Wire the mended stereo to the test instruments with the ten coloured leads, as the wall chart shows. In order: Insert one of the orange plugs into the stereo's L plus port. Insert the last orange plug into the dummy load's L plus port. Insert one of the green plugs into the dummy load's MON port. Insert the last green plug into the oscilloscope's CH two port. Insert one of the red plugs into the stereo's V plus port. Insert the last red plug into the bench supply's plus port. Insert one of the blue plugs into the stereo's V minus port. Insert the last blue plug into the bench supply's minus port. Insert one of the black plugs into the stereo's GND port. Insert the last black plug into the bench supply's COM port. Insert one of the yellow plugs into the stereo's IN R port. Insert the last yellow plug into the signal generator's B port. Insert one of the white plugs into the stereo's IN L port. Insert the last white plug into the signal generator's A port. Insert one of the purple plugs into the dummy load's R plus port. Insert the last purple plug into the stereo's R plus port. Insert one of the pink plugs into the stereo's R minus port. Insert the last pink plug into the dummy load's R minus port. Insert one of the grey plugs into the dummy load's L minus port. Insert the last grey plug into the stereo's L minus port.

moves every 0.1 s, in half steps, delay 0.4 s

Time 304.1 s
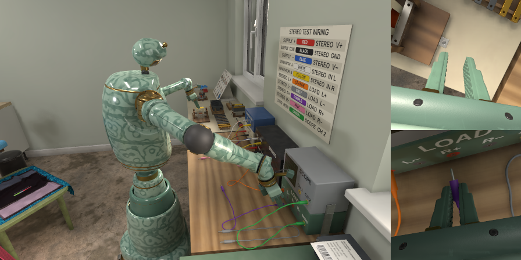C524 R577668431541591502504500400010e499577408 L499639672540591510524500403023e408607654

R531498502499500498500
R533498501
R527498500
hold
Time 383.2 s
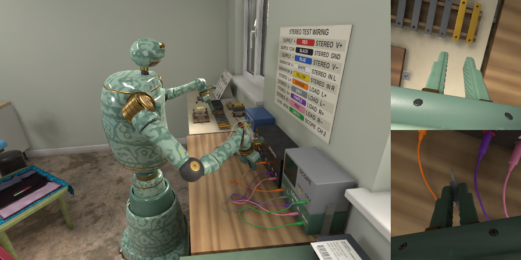C524 R563662490534592522553500415010e489620432 L525639655541591502506500400023e432607654

R524524510500536497500
R521522502500528497500
R514514500500518500500
R506506498500510500500
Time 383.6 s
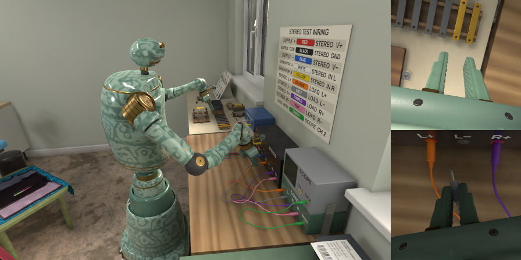C524 R569663500539592510524500403010e494622447 L525639655541591502506500400023e432607654

hold
R499500498
hold
R500500497
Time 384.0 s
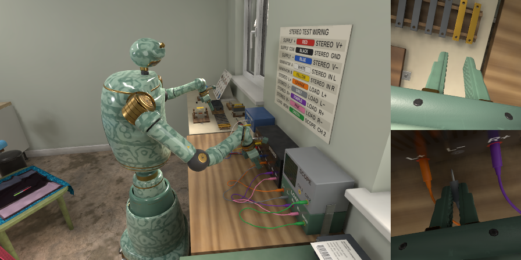C524 R573667500540591502506500400010e495623452 L525639655541591502506500400023e432607654

R507498490
R517496483
R520496486
R519498496
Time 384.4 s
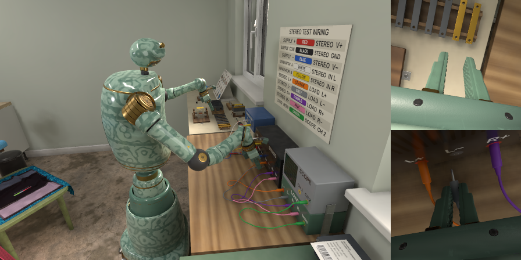C524 R573668500541591502505500400010e495623452 L525639655541591502506500400023e432607654

R523498501
R526498501
R530498501
R536498502
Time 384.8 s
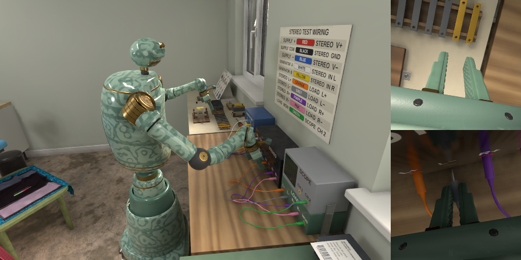C524 R576668497540591502505500400010e496621452 L525639655541591502506500400023e432607654

R530496501
R524498500
hold
hold
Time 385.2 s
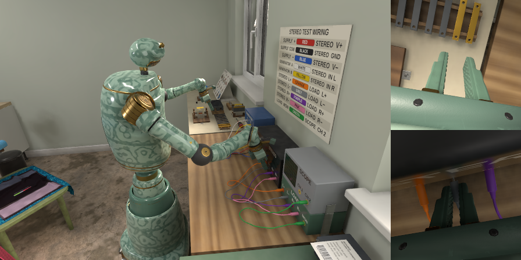C524 R581668498538592502505500400010e500618456 L524638655541591502506500400023e432607654

R507498500
R497498500
R494498499
hold
hold
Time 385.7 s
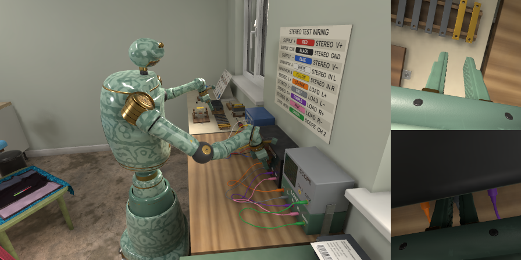C524 R582668498538593502505500400010e501617457 L524638655541591502506500400023e432607654

hold
R499498498
hold
hold
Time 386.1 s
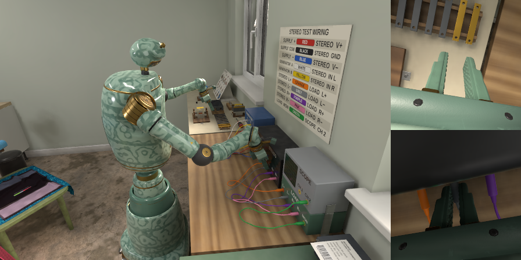C524 R582668498541591502505500400010e500619455 L525639655541591502506500400023e432607654

hold
R499498498
hold
hold
hold
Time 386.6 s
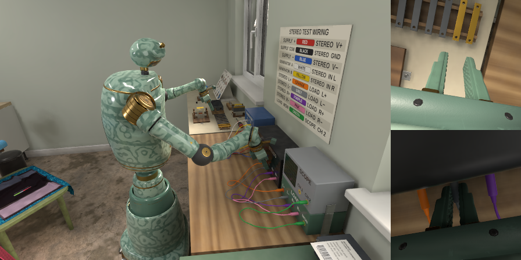C524 R582668498541591502505500400010e499619455 L525639655541591502506500400023e432607654

R499498498500500500513
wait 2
R491490501
R480474502
R464460498
R452452498
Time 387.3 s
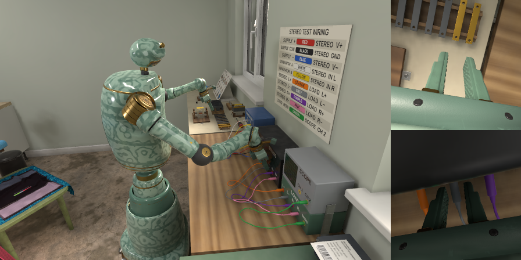C524 R582667497540591502505500400023e499619455 L525639655541591502506500400023e432607654

R437446498
R422444497
R413442496
R412442497
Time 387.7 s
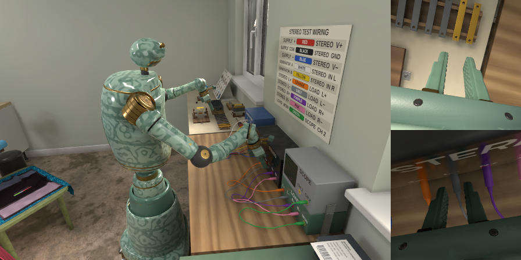C524 R578663498541591502505500400023e498620452 L525639655541591502506500400023e432607654

R412442497500500503500
R415444495e493498476
R429454497e501490477
R449468497e508482477
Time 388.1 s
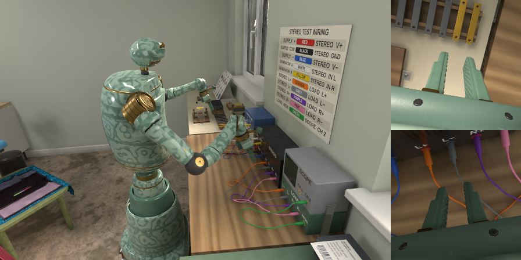C524 R560649497542591502505500400023e491625444 L525639655541591502506500400023e432607654

R469482498e510480480
hold
hold
hold
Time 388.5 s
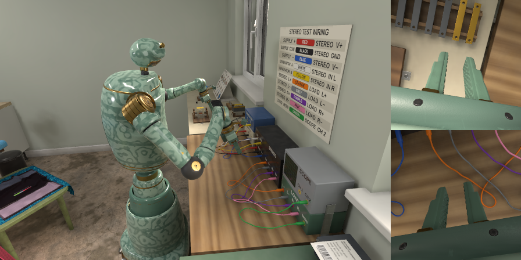C524 R545639496542591502505500400023e489625440 L525639655541591502506500400023e432607654

hold
hold
R496498501
hold
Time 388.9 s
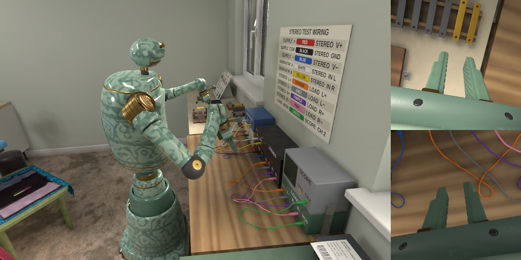C524 R541637496541591502505500400023e491622437 L525639655541591502506500400023e432607654

hold
hold
hold
hold
hold
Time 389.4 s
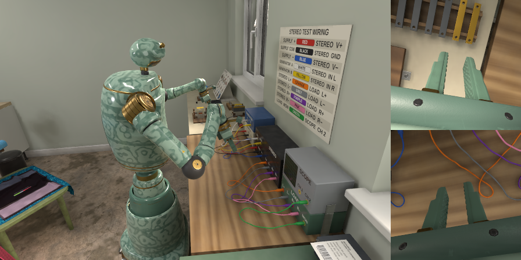C524 R540637496541591502505500400023e491622437 L525639655541591502506500400023e432607654

hold
hold
hold
hold
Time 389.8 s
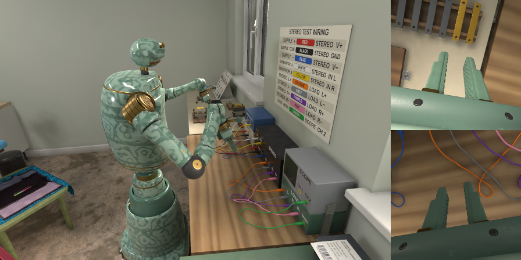C524 R540637496541591502505500400023e491622437 L525639655541591502506500400023e432607654

hold
hold
hold
hold
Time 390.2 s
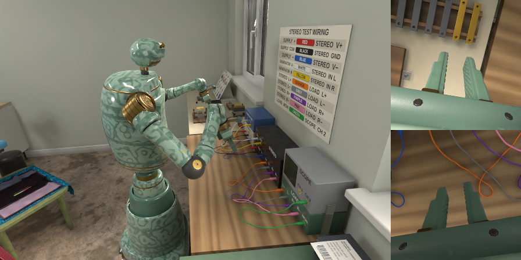C524 R540637496541591502505500400023e491622437 L525639655541591502506500400023e432607654

done
